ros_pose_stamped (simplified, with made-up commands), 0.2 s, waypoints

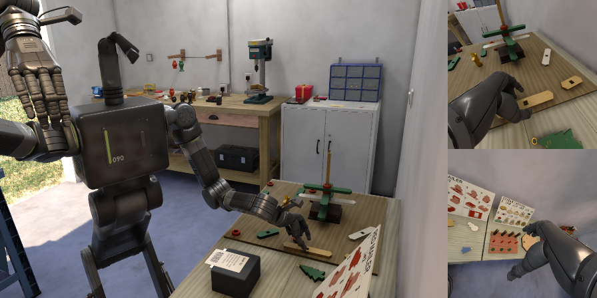R 440 -263 602, 0 0 -100, 100 0 0, 96, tips 15 -12 123, 21 106 124, 4 106 125, -13 107 122, -28 104 102. L 457 422 47, 44 23 -87, 46 -89 0, 27, tips 15 -17 124, 15 -76 126, 6 -44 74, -10 -40 66, -22 -39 60. Base. Camera 1117 -381 739, -77 55 -33, 60 80 -4
right_pose: {position: {x: 0.4397, y: -0.2632, z: 0.6024}, orientation: {x: -0.707, y: -0.707, z: 0.001, w: 0.002}}
right_gripper: {position: 0.0960}
right_thumb: {thumb_x: 0.0149, thumb_y: -0.0120, thumb_z: 0.1231}
right_index: {index_x: 0.0211, index_y: 0.1056, index_z: 0.1242}
right_middle: {middle_x: 0.0039, middle_y: 0.1063, middle_z: 0.1253}
right_ring: {ring_x: -0.0125, ring_y: 0.1067, ring_z: 0.1216}
right_little: {little_x: -0.0282, little_y: 0.1044, little_z: 0.1022}
left_pose: {position: {x: 0.4575, y: 0.4216, z: 0.0474}, orientation: {x: -0.939, y: -0.226, z: -0.250, w: 0.063}}
left_gripper: {position: 0.0274}
left_thumb: {thumb_x: 0.0148, thumb_y: -0.0174, thumb_z: 0.1245}
left_index: {index_x: 0.0148, index_y: -0.0761, index_z: 0.1257}
left_middle: {middle_x: 0.0065, middle_y: -0.0435, middle_z: 0.0738}
left_ring: {ring_x: -0.0101, ring_y: -0.0398, ring_z: 0.0659}
left_little: {little_x: -0.0216, little_y: -0.0387, little_z: 0.0595}
base: {forward: 0.0000, left: 0.0000, turn_left: 0.000}

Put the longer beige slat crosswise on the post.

right_pose: {position: {x: 0.4398, y: -0.2634, z: 0.6023}, orientation: {x: -0.707, y: -0.707, z: 0.000, w: 0.001}}
left_pose: {position: {x: 0.4578, y: 0.4214, z: 0.0266}, orientation: {x: -0.940, y: -0.227, z: -0.248, w: 0.061}}
left_gripper: {position: 0.0159}
left_thumb: {thumb_x: 0.0149, thumb_y: -0.0256, thumb_z: 0.1245}
left_index: {index_x: 0.0149, index_y: -0.0651, index_z: 0.1257}
left_middle: {middle_x: 0.0065, middle_y: -0.0436, middle_z: 0.0740}
left_ring: {ring_x: -0.0102, ring_y: -0.0398, ring_z: 0.0658}
left_little: {little_x: -0.0213, little_y: -0.0386, little_z: 0.0595}
base: {forward: 0.0002, left: -0.0003, turn_left: 0.000}
